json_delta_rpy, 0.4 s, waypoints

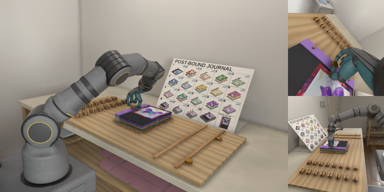R 528 63 889, 0 -1 -100, 6 100 -1, 8, tips 14 25 90, 18 53 91, 5 37 58. Base. Camera -265 -634 1254, 75 60 -28, 64 -77 5

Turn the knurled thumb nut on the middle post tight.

{"arm": {"position": {"x": -1.6, "y": -2.1, "z": -0.1}, "rotation": {"roll": 0.4, "pitch": -0.2, "yaw": -56.0}, "grip": 0.00, "thumb": {"thumb_x": 2.8, "thumb_y": 16.9, "thumb_z": -8.9}, "index": {"index_x": 0.5, "index_y": -17.1, "index_z": -9.0}, "middle": {"middle_x": 0.0, "middle_y": 0.0, "middle_z": -3.7}}, "base": {"forward": 0.0, "left": 0.2, "turn_left": 0.0}}
